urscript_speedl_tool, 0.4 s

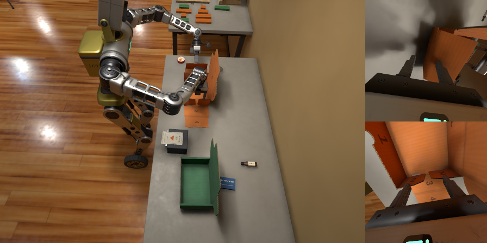R 100 1030 836, 1 100 1, 100 -1 -1, 81. L 109 1044 1140, -1 72 -69, -1 -69 -72, 52. Base. Camera 1117, 1 84 54, 100 -1 0

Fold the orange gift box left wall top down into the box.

speedl(in_tool([0.000, 0.000, 0.000, 0.00, 0.00, 0.00]), a=5) # right
rq_move(65) # right
speedl(in_tool([0.000, 0.110, 0.084, 0.02, 0.00, 0.00]), a=5) # left
rq_move(133) # left
set_base([0.000, 0.000, 0.000])
